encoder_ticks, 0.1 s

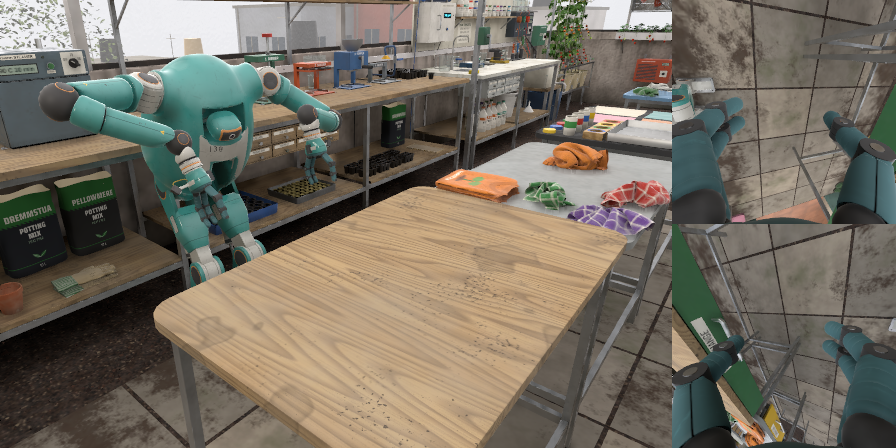R joints 88 88 -90 138 40 -55 -87, 437 -240 795, 47 12 -88, -88 6 -46, 89, tips 0 -54 146, 12 52 147, -12 52 147. L joints 33 60 -22 143 -135 103 66, 362 254 780, 28 4 -96, 96 6 28, 89, tips 0 54 146, 12 -53 147, -12 -53 147. Torso joints 412. Base. Camera 1581 -898 1317, -65 65 -39, 71 70 -1
3047,3045,1020,3622,2506,1427,1056,89,0,-54,146,12,52,147,-12,52,147,2423,2726,1793,3675,515,3218,2801,89,0,54,146,12,-53,147,-12,-53,147,412,0,0,2048

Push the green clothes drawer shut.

done
